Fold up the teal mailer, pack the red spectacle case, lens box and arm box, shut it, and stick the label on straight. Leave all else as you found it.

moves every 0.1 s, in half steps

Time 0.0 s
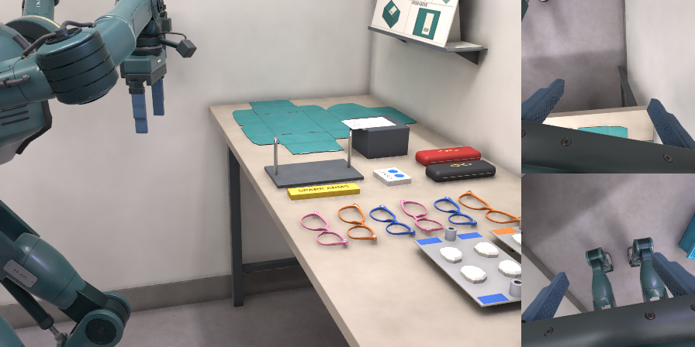C521 R449576513500600501491501400110e441535439 L425577678500600500509500600110e361521639

hold
L502502498
L506508496498504498500
L515518489494510498500
L525530480490516497500e511532517
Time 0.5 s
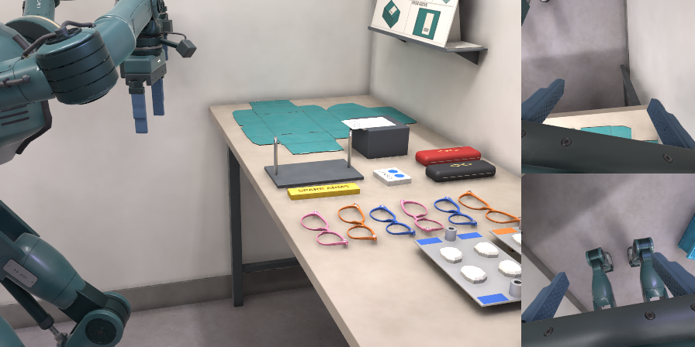C521 R449576513500600501491501400110e441535439 L426579677500600498513502599110e361523640

L536540470486524495500e516546523
L549544459484530495500e526554524
L561548446484538493500e534558524
L572546433481544489500e544564523
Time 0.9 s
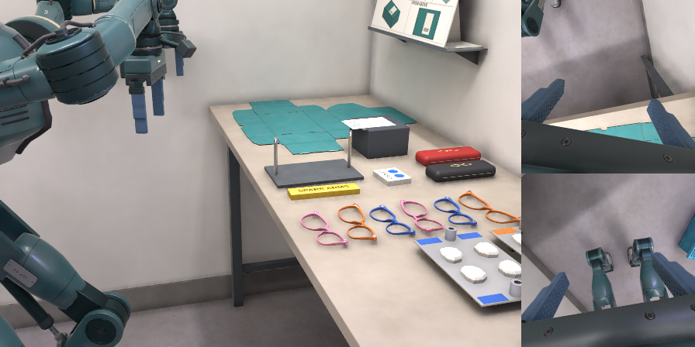C521 R449576513500600501491501400110e441535439 L437589668503599486535512593110e367534645

L583540420481550487500e555568520
L592532408483556485500e569566515
L597522397485558483500e579558509
L597510389487560483500e588552502
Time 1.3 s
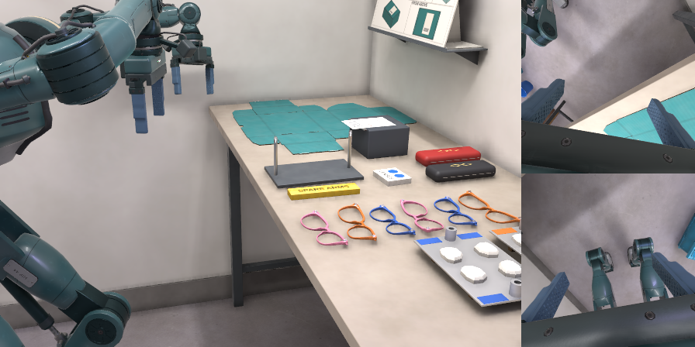C521 R449576513500600501491501400110e441535439 L457596648504596471571518568110e381548648

L595500385491560485500e598546491
Re500502500 L587494386495558488500e601534481
L577490391503556492500e601518475
L565486399510554493500e600502467
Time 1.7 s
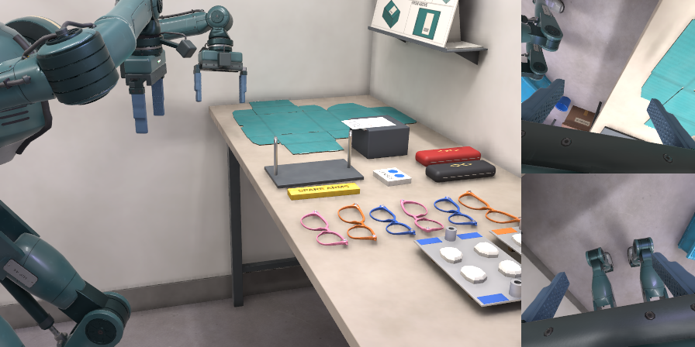C521 R449576513500600501491501400110e441535439 L476595623498595467595512529110e403556644

L554488408516554497500e594490462
Re500500500 L547484421520552497500e583480458
Re500504500 L540478433522548497500e571472457
L532474444522544497500e561470458
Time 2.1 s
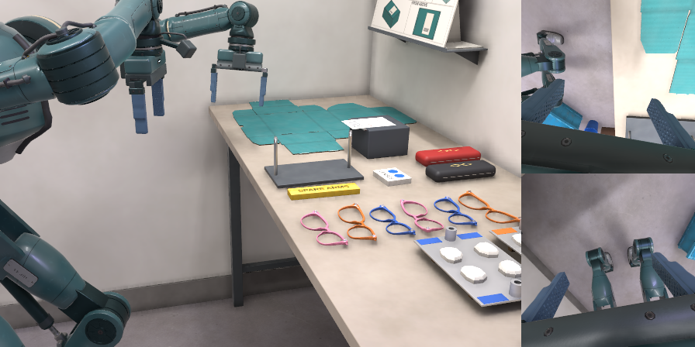C521 R449576513500600501491501400110e442535439 L487591605490598484599509491110e422552635

L525472456522536497500e548468463
L520474467520528497500e538472467
L516478475516522497500e526478474
L511486483510514499500e519484481
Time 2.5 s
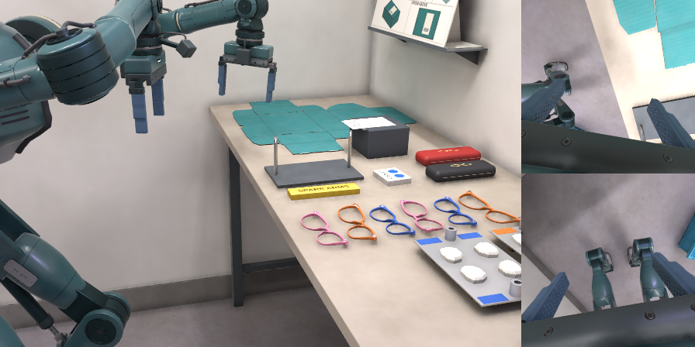C521 R449576513500600501491501400110e442535439 L491586597490599500595510471110e431546628

L505492492504506500500e509486489
Le502496498
hold
L498500500500500500500
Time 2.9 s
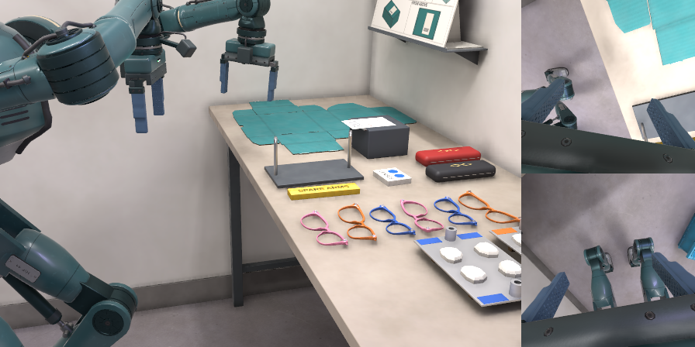C521 R449576513500600501491501400110e442535439 L493584596490599503594510467110e432545626

hold
B501501500
B507504501
B517509502
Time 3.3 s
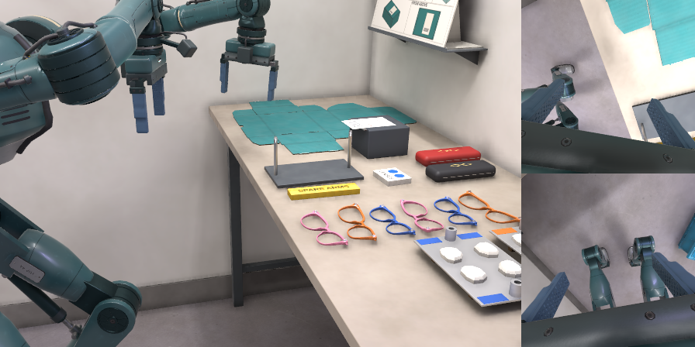C521 R450576513500600501491501400110e443535440 L493584596490599504594510467110e433545627

B527514504
B536519505
B544523506
B550527507
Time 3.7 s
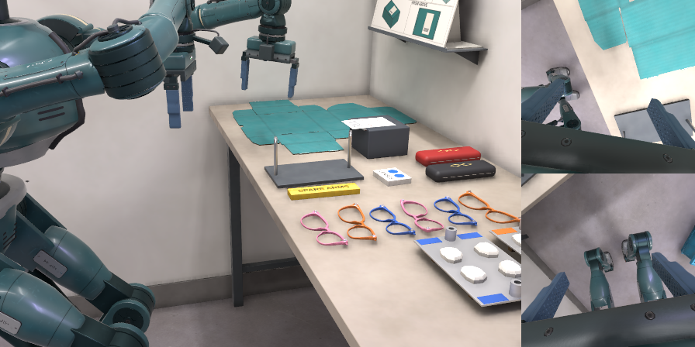C521 R465576521500600501493501400110e460535447 L508584605490599503594510468110e447545635

B554529507
B556530507
B557530508
B555529508
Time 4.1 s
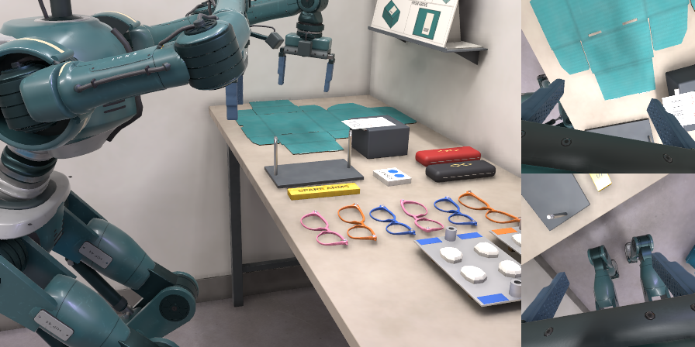C521 R491576535500600501495501400110e487535461 L532584619490599503595510470110e470545648

B551527507
B545524506
B538521505
B530516504
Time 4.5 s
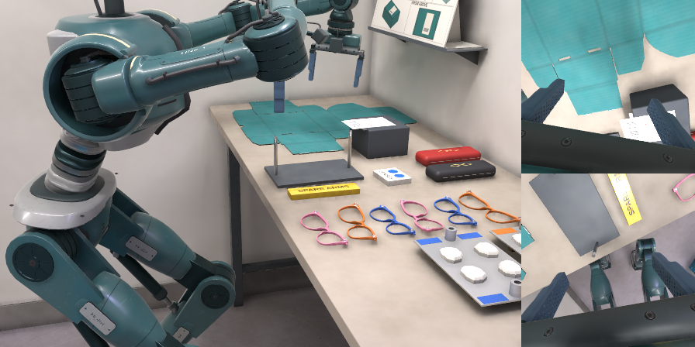C521 R512576547500600501497501400110e509535472 L551585632490599503595511472110e489545659

B520511503
B510505502
hold
hold
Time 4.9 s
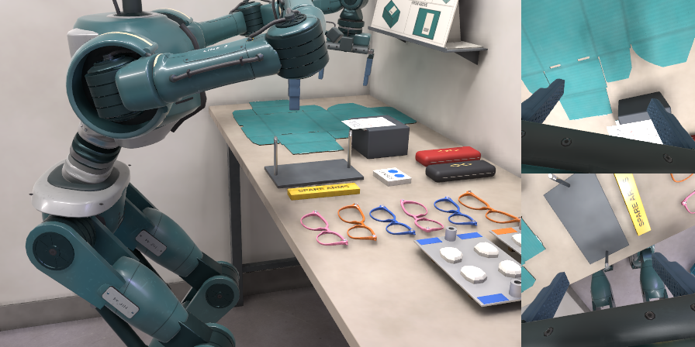C521 R518576550500600501498501400110e515535476 L556585635490599503596510473110e494545662

hold
hold
hold
R501502508500506502496 L504506500500500500466
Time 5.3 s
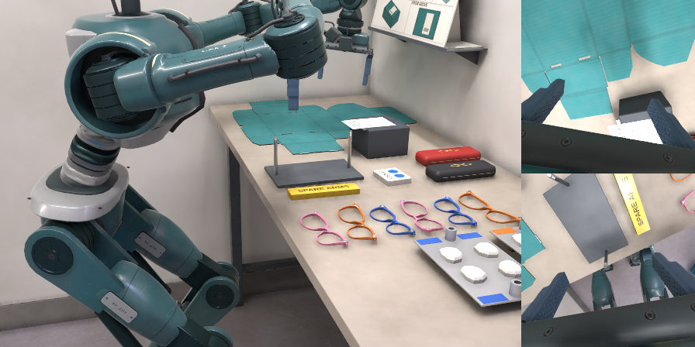C521 R518576550500600501498501400110e515535475 L556584635490599503596510473110e493545662

R509508545504532506500 L522538503
R518516585511558511500 L545572507
R521518605511572513500 L555588510
R521520607511574513500 L555588508
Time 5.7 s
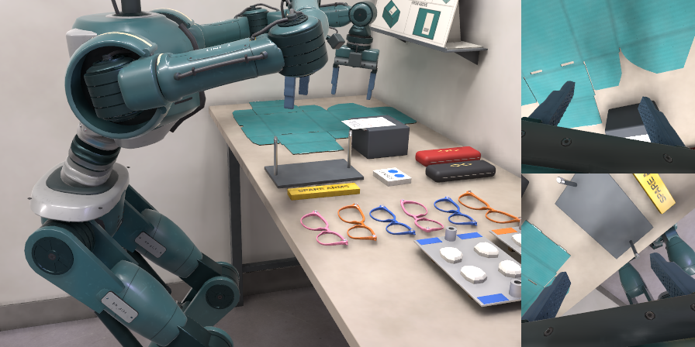C521 R521578565494600507461504408106e517537487 L564597636490599503596511473081e498549658

R521526607513574513500 L553588507
R525532607515574513500 L549582507
R527544606513574513500 L530550504
R529558606513572513500 L512518501
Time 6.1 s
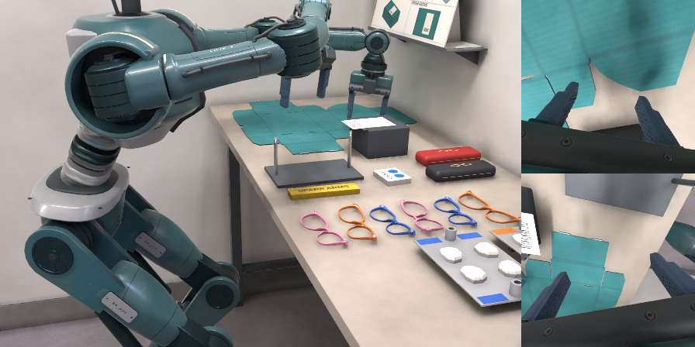C521 R526586589490597521417504444106e516541504 L573613638489599503596511473076e505556651

R532578592513562511500
R535600574509550507500
R533618544506528504500
R529622520
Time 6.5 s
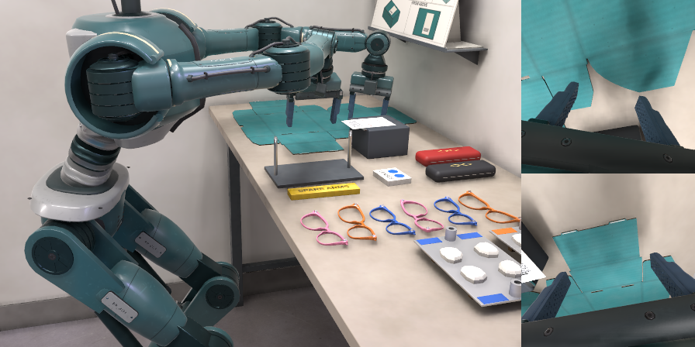C521 R533607605492595530403499477106e513554517 L574614638490599503596510473076e505556651

R520578505
R510530499500500498500
hold
R508506497
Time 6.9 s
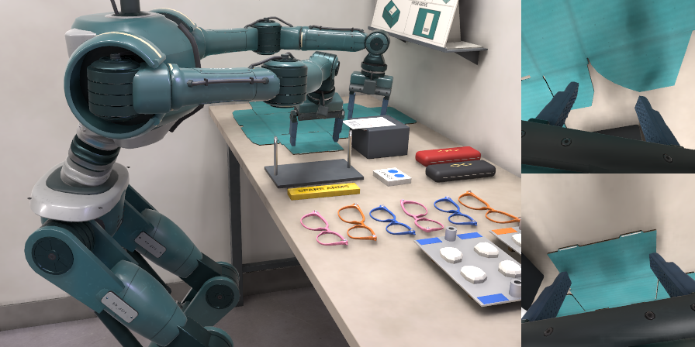C521 R535616606494595530403501478104e512559518 L573613638490599503596510473076e505556651

hold
hold
R506514498
R506522500
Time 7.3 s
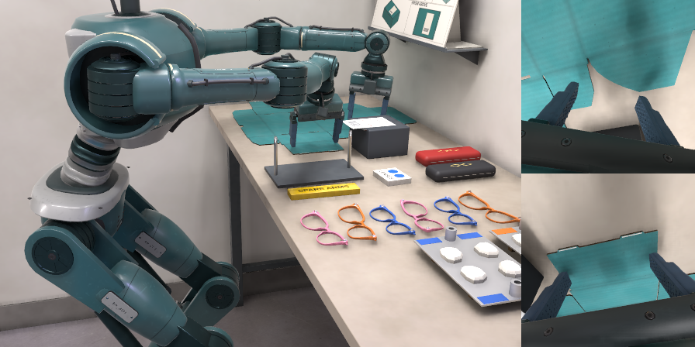C521 R535617606495595531402502478104e512559518 L573613638490599503596510473076e505556651

R506528500498498504500
R502526500
R485520493498500504500
R465520484498502502500
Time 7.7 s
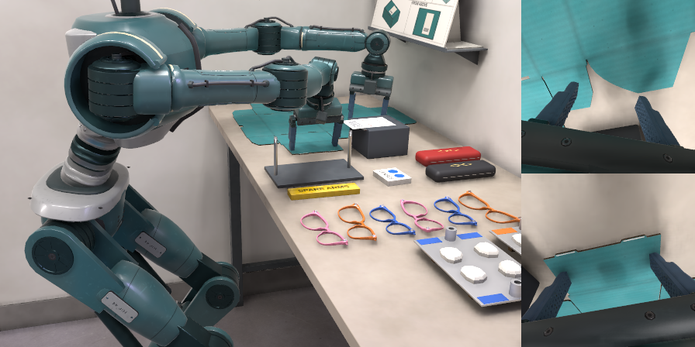C521 R534619606494595531402501478105e512560518 L574613638490599503596510473076e505556651

R447520480498502502500
R440520478500502500500
R440520478498504500500
R442520478
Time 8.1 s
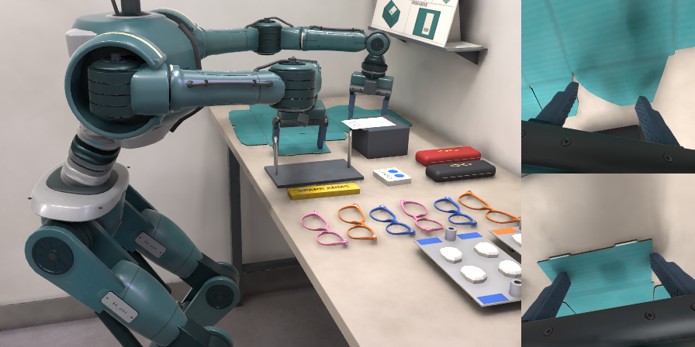C521 R523619601494595531402500482105e515559511 L574614638490599503596510473076e505556651

R442520478498502500500
R444520478498502500500
R461520487
R479518491496500504500
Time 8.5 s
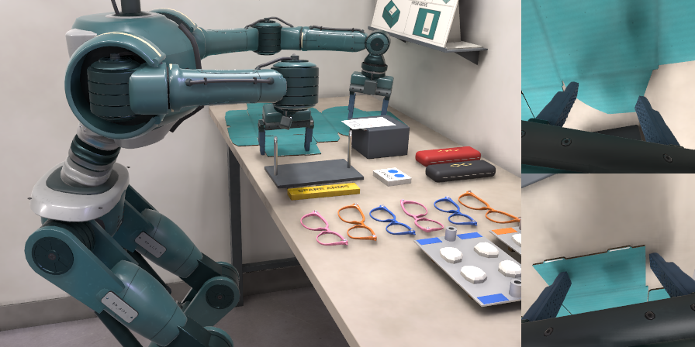C521 R515619598497595532401502485105e517557506 L574614638490599503596510473076e505556651

hold
hold
R502498500496500504500
R518484507
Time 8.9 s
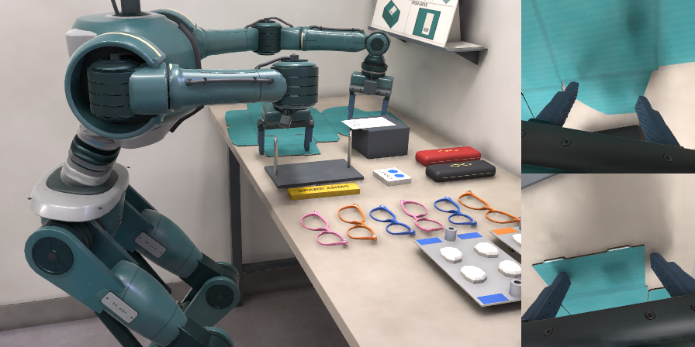C521 R515619598496595531401501485106e516557507 L574614638490599503596510473076e505556651

R535492514500504502500
R535512514500504502500
R521522509
R508520501500502500500
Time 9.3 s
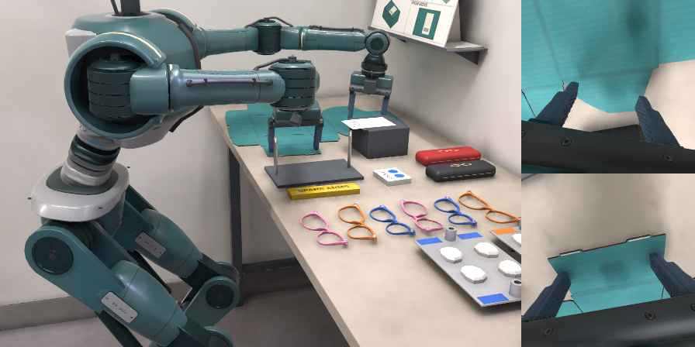C521 R521619601496595531401500487105e516558510 L573613638490599503596510473076e505556651

hold
R502522498
R492520497
R482520493498500500500
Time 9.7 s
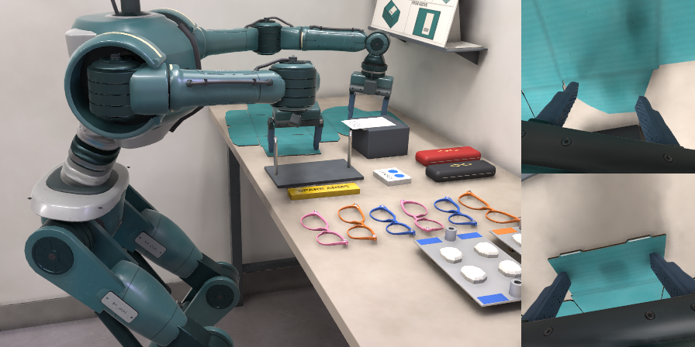C521 R521619601496595532401500487105e516558509 L574614638490599503596510473076e505556651

R469522490
R463522488498498500500
R463522488
R463522490
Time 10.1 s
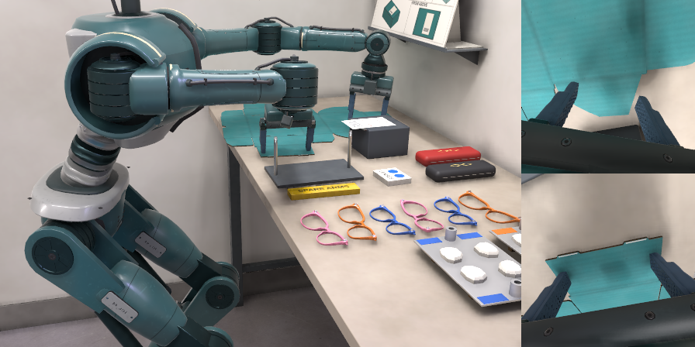C521 R516619599496595532401500487105e516558507 L574614638490599503596510473076e505556651

R473522492e500498502
R484522495 Le502492500
hold
hold
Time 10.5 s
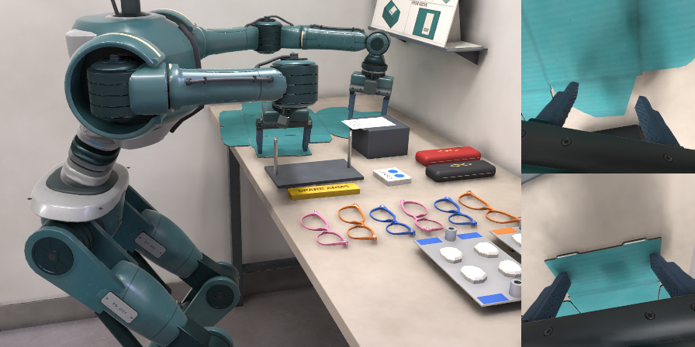C521 R514619599496595532401500487105e516556507 L574613638490599503596510473076e505555651

R492522497 L506512500500502500500
R492522499 L510522497500504500500
R494522498 L512528497498506500500
L512528497498506500500
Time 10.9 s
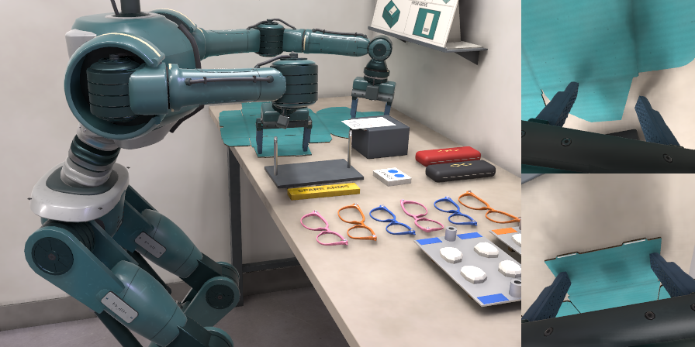C521 R514619599496595532401500487105e516556507 L575618637490599503595510469076e507557649

L508528497500504500500
R494522498498500500500 L502526500
L500518502
hold
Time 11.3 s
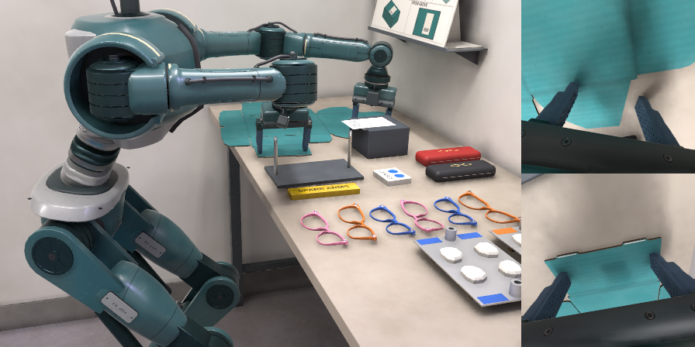C521 R514619599496595532401500487105e516556507 L576621637491600503594509468076e508559647

hold
R494530498 L496506504
R494538498 L488502505
L478502507
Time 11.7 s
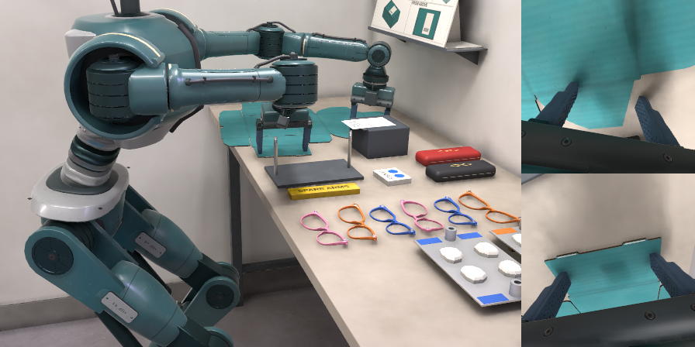C521 R514619599496595532401500487105e516557507 L574621637491600503594510468076e507559649

L477502510496500502500
L486502507479502509500
L494500502465498514500
L496500498477484510500
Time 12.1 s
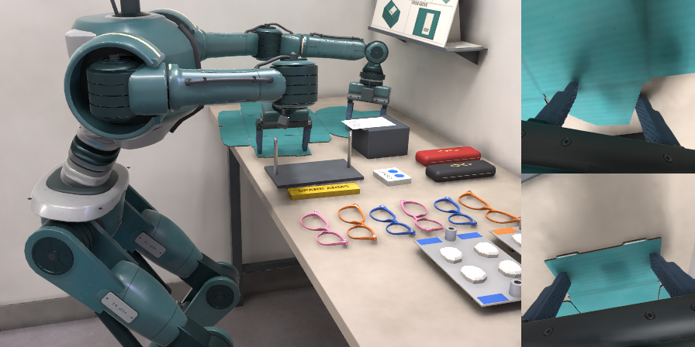C521 R514619599495595532401500486105e516557507 L572621638486598487595509469077e505560651

L496502494504474502500
L496504496547480491500
L498502498577494485500e506470496
L500498504551514489500
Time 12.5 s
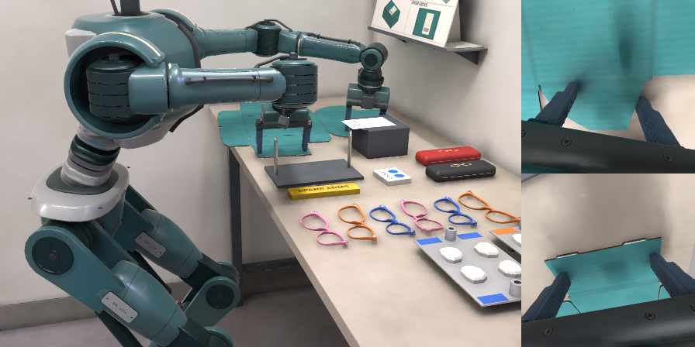C521 R514619599495595532401500486105e516556507 L572620637495597522598509481076e505557651

L503498510510528499500
R496538498496504498500 L503492512492520501500
L499484508492508499500
L496474504492502499500
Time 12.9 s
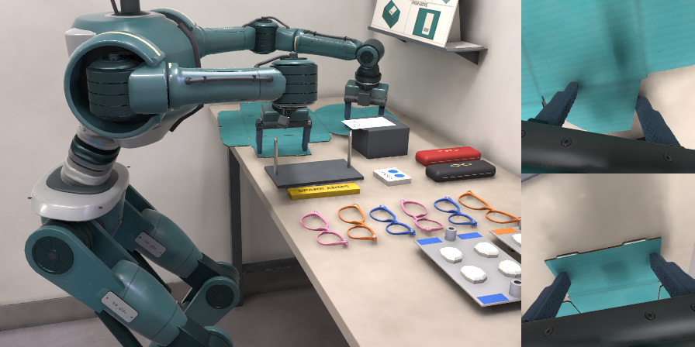C521 R514619599495595532401500486105e516556507 L572618638499598519595507469077e503556654

L494466502490500503500
L488456503488498505500
L482444501486496505500
L470432498485494509500
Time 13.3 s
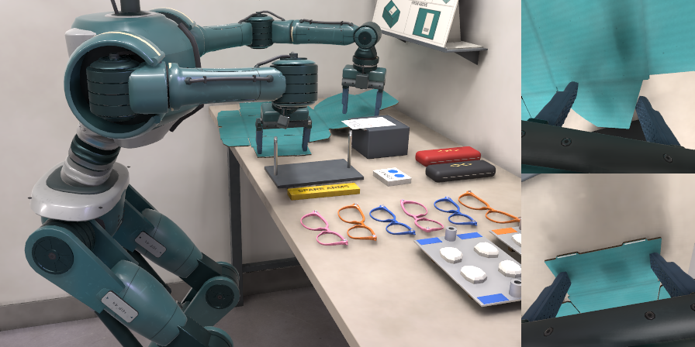C521 R514619599495595532401500486105e516556507 L569606638497600509595506471077e500553656

L458422497485492515500e487470513
L441416490491486517500e477464518
L427412481499476516500
L416418470501466514500e469466522
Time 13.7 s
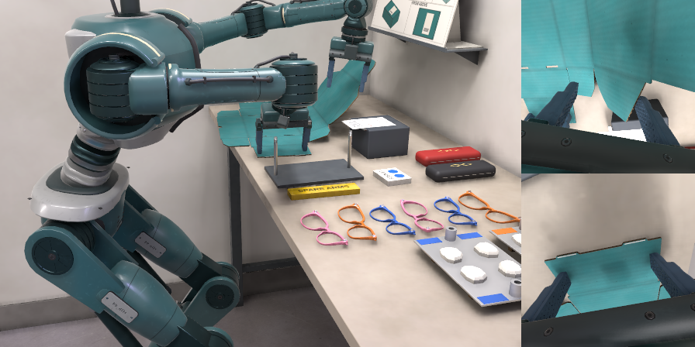C521 R514619599495595532401500486105e516557507 L556587634487599503598514485077e496546660

L409428462501460514500e465460522
L401440462499464514500e458460525
L397452465499472514500e452462525
L390466475499484514500e446478530
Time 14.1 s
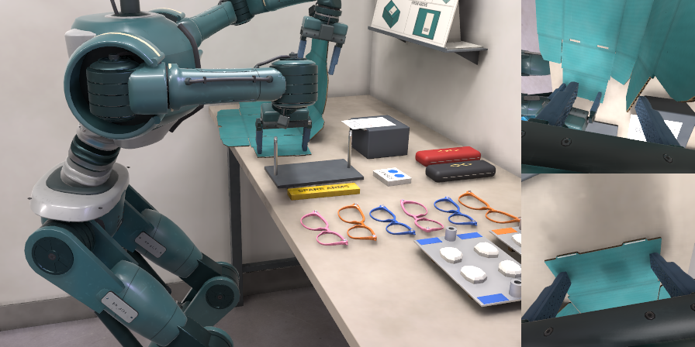C521 R514619599495595532401500486105e516557507 L534575625478598499597522509077e486537666

L385478486497494516500e446500532
L381494490498498524500e450510529
L381510492496500530500e456518525
L385528492496500532500e456526525
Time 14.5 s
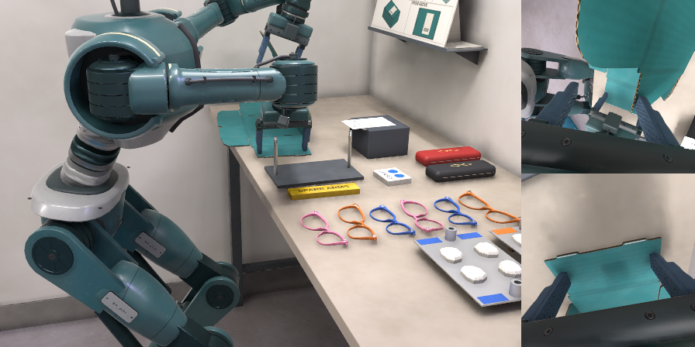C521 R514619599495595532401500486105e516556507 L507574622462592496592538510076e474539673

L391542493496500532500e459530521
L401556493496500532500e463536518
L417566493496500530500e469532514
L433568494496500526500
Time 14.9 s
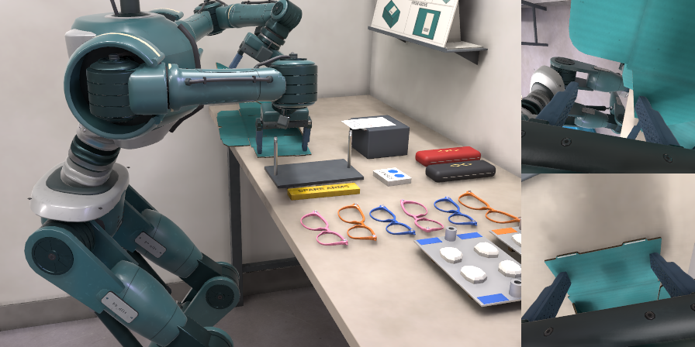C521 R514619599495595532401500486105e516557507 L486586620442581494581558509076e466546677

L454560497497500520500
L476538500499500512500
L500508502
L540460505501500486500
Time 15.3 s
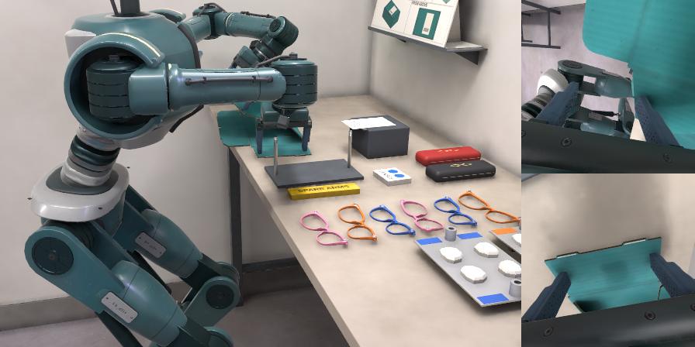C521 R514619599495595532401500486105e516557507 L482591620438578494577563508076e464549678

L579422509502500472500
L605418511502500466500
L621432512502500466500e547456477
L629456513504500466500e546458475
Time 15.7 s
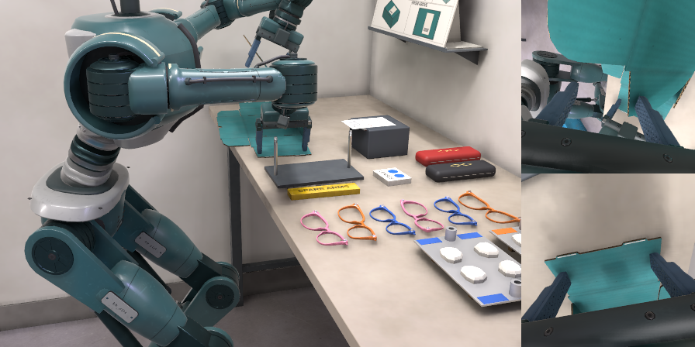C521 R514619599495595532401500486105e516557507 L506574622459591496591541509076e472541674

R496532496 L635474513504500468500e550466471
R496502496 L627472504502500476500e554466464
R496464498 L600460495501502482500e547456461
R500428500 L522450499501500488500e495456488
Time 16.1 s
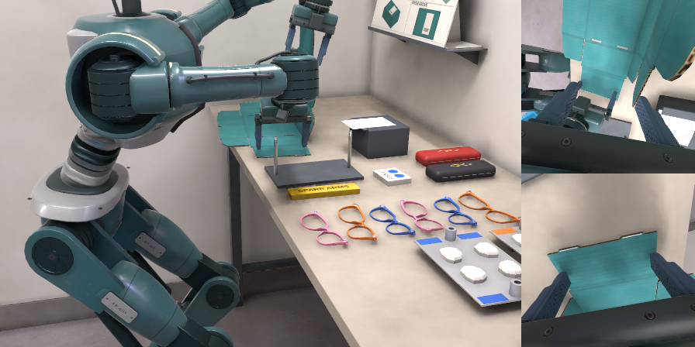C521 R513614599496595531401500487106e516554507 L529567623475597497596526510076e483532667

R500414500 L443452512501500490494e447478522
R498426500 L420476529501500490500e430512539
R500444500 L431502543501500492500e428526539
R502452500 L435512546502500494500e422526535
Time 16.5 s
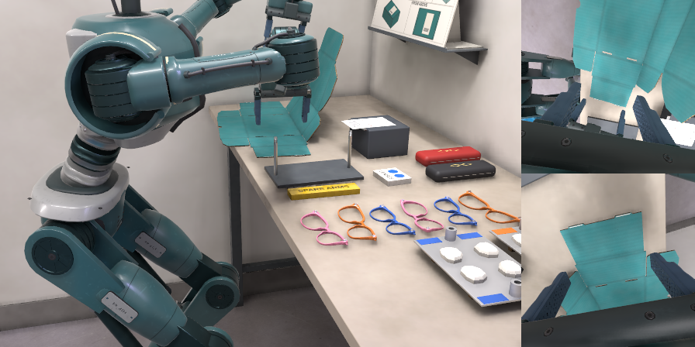C521 R513599598497595531401500488106e516546506 L513562630481598498598519510070e469533673

R500464500 L450510533502500494500e437518524
R498484500 L477506516e471508510
R502498500
hold
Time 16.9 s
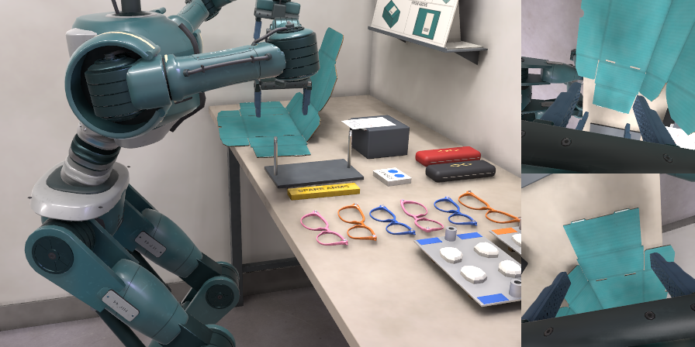C521 R513595598497595531401500488106e516543506 L508563633483599499598517510070e461535676

hold
B499500504
B498501515
B498503530
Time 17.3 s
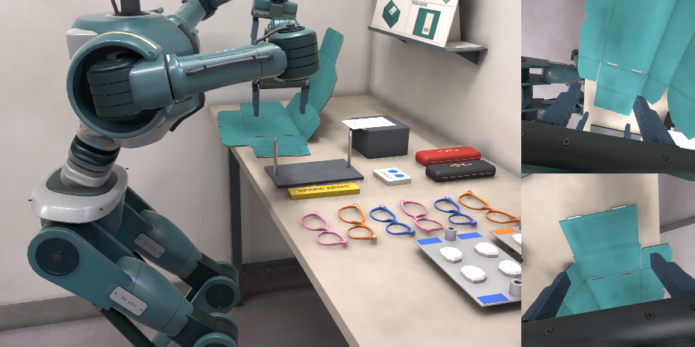C521 R512595600496595531401500486106e516543508 L506563634483599498598517512070e458535677

B497504545
B496505557
B496506564
B496506569
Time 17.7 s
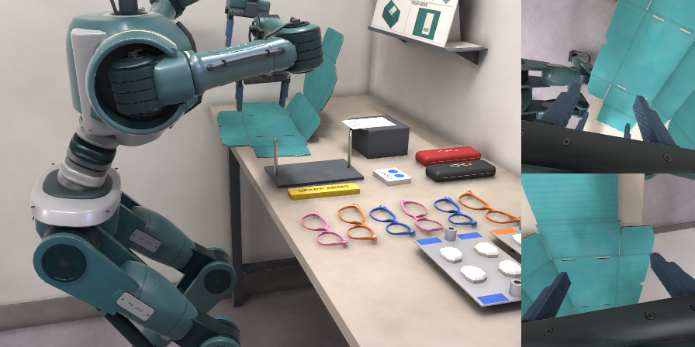C521 R500595615491595529405500470106e520543525 L489563648484599496595517528070e435535682

L500502500 B495506568
B495505564
B496505557
B497504546
